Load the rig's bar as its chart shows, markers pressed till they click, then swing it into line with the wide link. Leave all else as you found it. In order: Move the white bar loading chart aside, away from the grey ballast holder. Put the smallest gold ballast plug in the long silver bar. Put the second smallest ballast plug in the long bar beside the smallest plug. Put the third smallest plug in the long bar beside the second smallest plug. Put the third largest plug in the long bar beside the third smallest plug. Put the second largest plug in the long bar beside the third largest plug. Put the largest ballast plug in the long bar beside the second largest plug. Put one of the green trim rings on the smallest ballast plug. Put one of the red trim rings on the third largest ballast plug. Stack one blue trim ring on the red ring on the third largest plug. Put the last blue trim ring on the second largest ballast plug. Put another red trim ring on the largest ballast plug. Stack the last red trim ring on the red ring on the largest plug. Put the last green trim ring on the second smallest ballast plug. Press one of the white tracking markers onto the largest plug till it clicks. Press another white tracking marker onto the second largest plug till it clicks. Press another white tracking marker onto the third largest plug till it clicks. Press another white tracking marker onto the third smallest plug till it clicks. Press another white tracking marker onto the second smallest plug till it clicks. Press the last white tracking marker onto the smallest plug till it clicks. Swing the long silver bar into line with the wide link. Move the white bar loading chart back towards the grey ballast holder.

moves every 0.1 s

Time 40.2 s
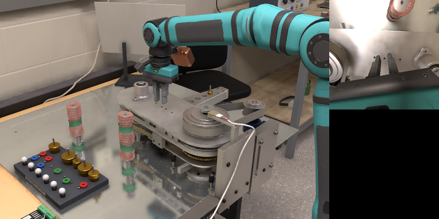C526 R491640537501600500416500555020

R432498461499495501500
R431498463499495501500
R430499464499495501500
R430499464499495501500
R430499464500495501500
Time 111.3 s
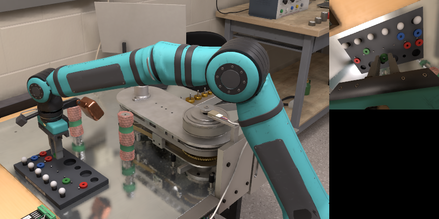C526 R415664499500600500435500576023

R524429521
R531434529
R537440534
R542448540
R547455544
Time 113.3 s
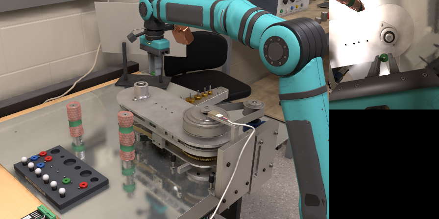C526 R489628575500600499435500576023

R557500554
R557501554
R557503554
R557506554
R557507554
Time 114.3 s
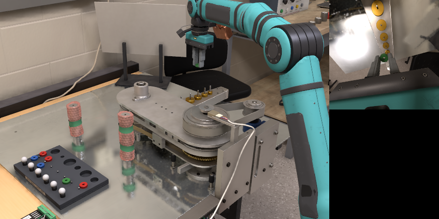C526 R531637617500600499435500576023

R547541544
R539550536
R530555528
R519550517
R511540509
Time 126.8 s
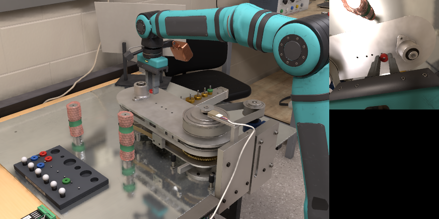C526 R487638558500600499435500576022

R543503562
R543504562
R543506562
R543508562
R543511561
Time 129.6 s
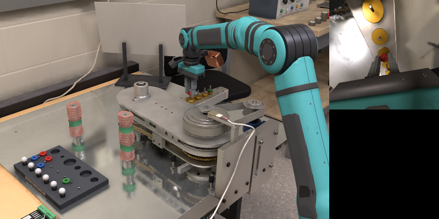C526 R522665611500600500435500576022

R501506500
R501506500
R501506499
R501506499
R501505499
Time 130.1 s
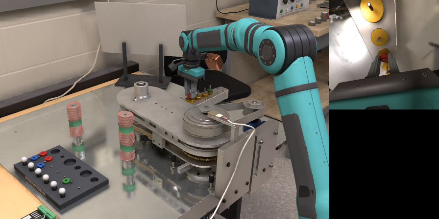C526 R522668611500600500435500576022

R501505499
R501505500
R501505500
hold
hold
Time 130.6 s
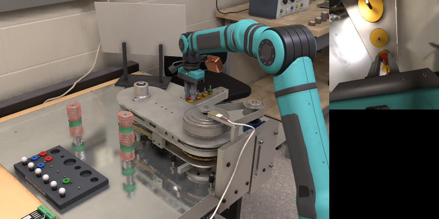C526 R522670611500600500435500576022

hold
R501499499500500500510
R501499499500500500509
R501499499
hold
R501497499
R501495499
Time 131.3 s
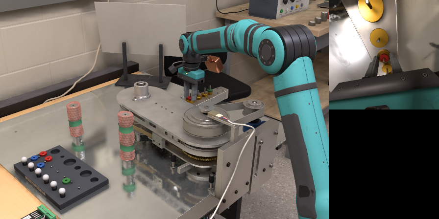C526 R522670611500600500435500576031

R501485499
R501469499
R497452497
R490439492
R479435484
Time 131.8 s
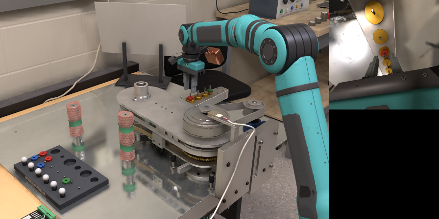C526 R521661610500600500435500576031

R468438476
R458446469
R451455465
R445464460
R442470458
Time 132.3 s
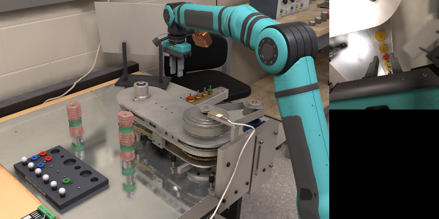C526 R505638599500600500435500576031

R440477456
R439482456
R438486455
R437489455
R437492455
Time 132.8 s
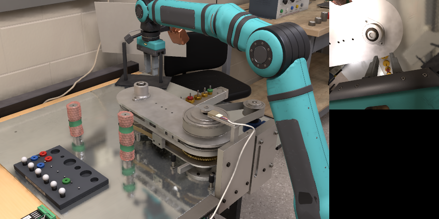C526 R484632584501600500435500576031

R437494454
R437496454
R437497454
R437498454
R437498454
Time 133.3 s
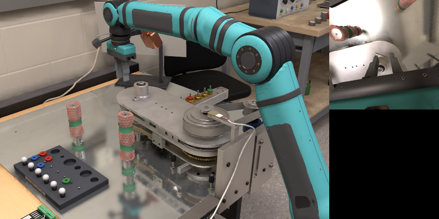C526 R457630564501600500435500576031

R437499454
R437501455
R437504455
R437505455
R437509454
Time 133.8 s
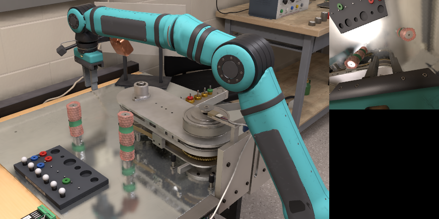C526 R432631547501600500435500576031

R438512455
R439517455
R440522456
R442528458
R445534460
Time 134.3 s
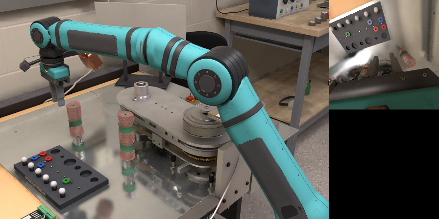C526 R408639529501600500435500576031

R450542463
R456551467
R464558474
R473563480
R483559487
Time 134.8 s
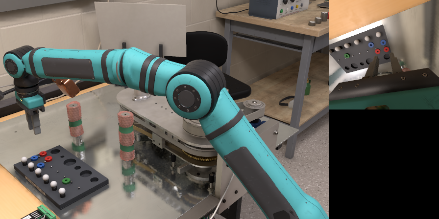C526 R391659517501600500435500576031

R491549492
R496534495
R499520497
hold
R501503499
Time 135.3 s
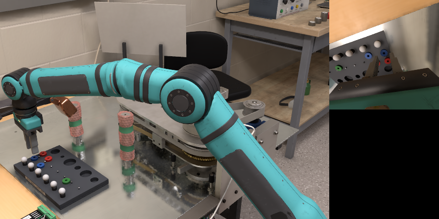C526 R389673515500600500435500576031

R501500500
hold
hold
hold
R501501499
R501504499
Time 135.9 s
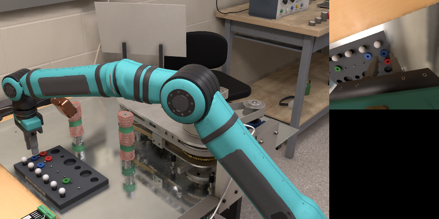C526 R389674515500600500435500576031

R501512499
R501517500
R501518500
R501514500
R501508499
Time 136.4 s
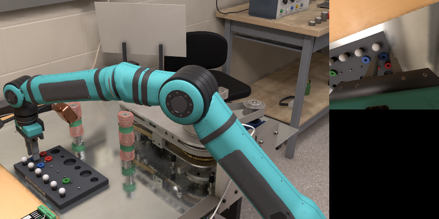C526 R389680515500600500435500576031

R501504499
hold
hold
R501499500500500500469
hold
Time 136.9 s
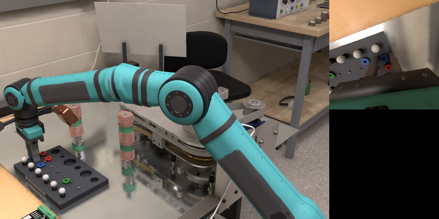C526 R389681515500600500435500576028

hold
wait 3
R501496499
R501491499
R502476500
R504460501
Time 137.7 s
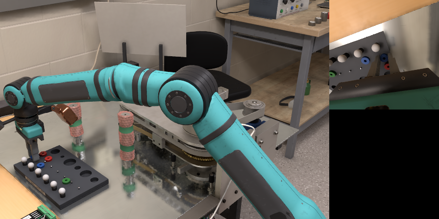C526 R389679515500600500435500576023

R508443504
R513432507
R520428512
R527429518
R535434524
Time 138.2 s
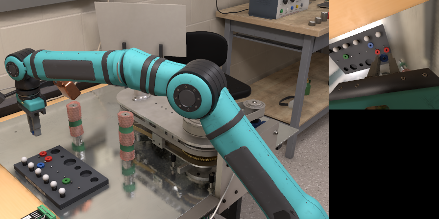C526 R394656519500600500435500576023

R543440529
R550448533
R555455535
R558463539
R561469540
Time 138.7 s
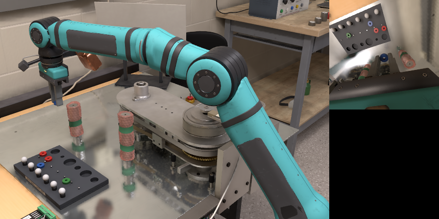C526 R409637530500600500435500576023

R562475542
R564479543
R565485544
R566488544
R566492544
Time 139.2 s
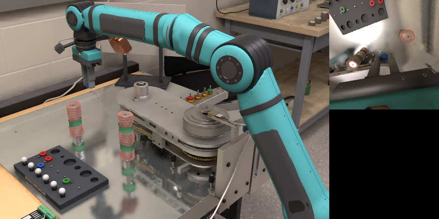C526 R435629549500600499435500576023

R566494544
R566497544
R566497544
R566498544
R566499544
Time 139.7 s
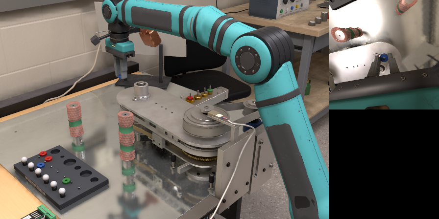C526 R458628565500600499435500576023

R566501544
R566503544
R566505544
R566508544
R565511543
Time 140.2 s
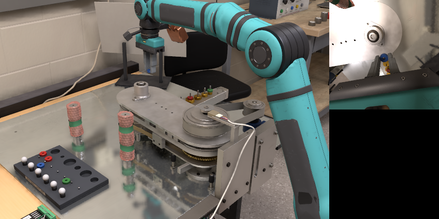C526 R482629583500600499435500576023

R565514543
R563519542
R562525541
R558533539
R554541536
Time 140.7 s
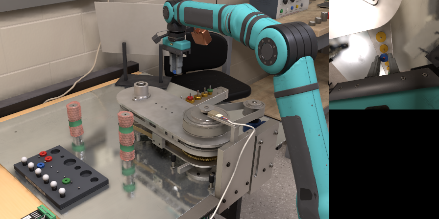C526 R509638602500600499435500576023

R545549529
R535555522
R522550514
R513541507
R506526503
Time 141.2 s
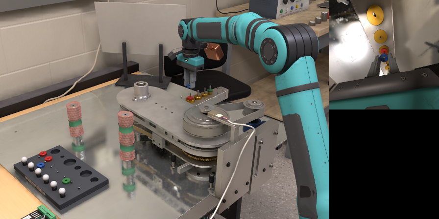C526 R521656610500600499435500576023

R503514500
hold
hold
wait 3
R501499500
R501500500
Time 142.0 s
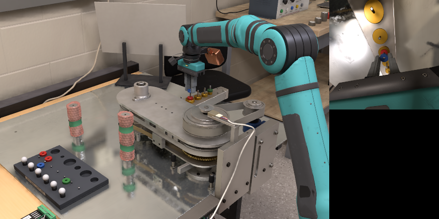C526 R522662611500600500435500576023

R501502500
R501503499
R501505499
R501505499
R501506499
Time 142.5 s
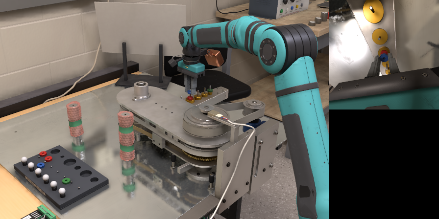C526 R522663611500600500435500576023

R501506499
R501506499
R501506500
R501506500
R501506500
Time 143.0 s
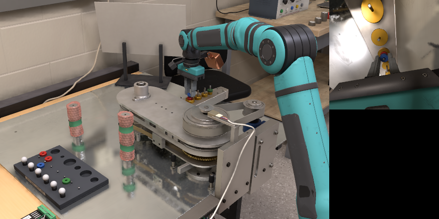C526 R522666611500600500435500576023

R501505499
hold
hold
hold
R501499500500500500510
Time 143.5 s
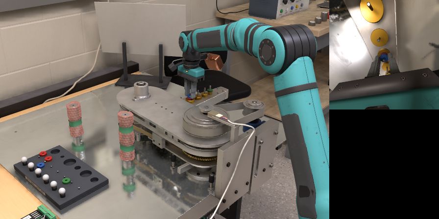C526 R522668611500600500435500576023

R501499500500500500508
hold
hold
R501497499
R501495499
R501485499
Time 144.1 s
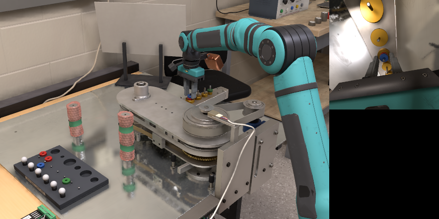C526 R522667611500600500435500576031

R500470498
R496454495
R488441488
R478437480
R467441472
